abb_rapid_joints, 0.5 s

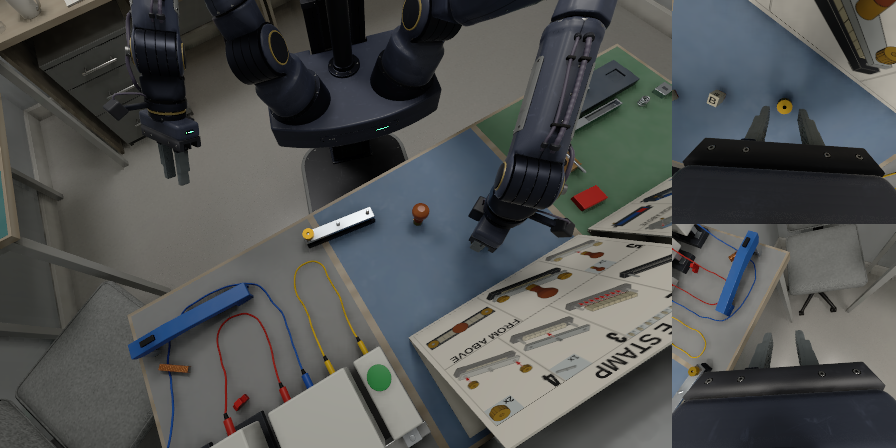R joints 19 -22 -5 135 -50 28 49, 317 -406 166, 50 -33 -80, -65 -75 -10, 32. L joints 8 45 23 82 -40 65 -106, 546 176 46, 0 0 -100, 70 -71 0, 40. Torso joints 440. Camera 734 -87 705, -40 -3 -92, 18 98 -12
T_ROB_R: MoveAbsJ [18.7,-21.9,-5.3,135.2,-49.8,28.0,49.4], vmax, fine, tool0;
T_ROB_R: g_MoveTo 32.1;
T_ROB_L: MoveAbsJ [8.3,45.3,22.8,82.0,-40.3,64.6,-105.8], vmax, fine, tool0;
T_ROB_L: g_MoveTo 40.3;
Set_torso [439.9];

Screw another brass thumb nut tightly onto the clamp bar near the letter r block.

T_ROB_L: MoveAbsJ [8.5,48.2,21.5,82.2,-41.5,62.0,-104.6], vmax, fine, tool0;
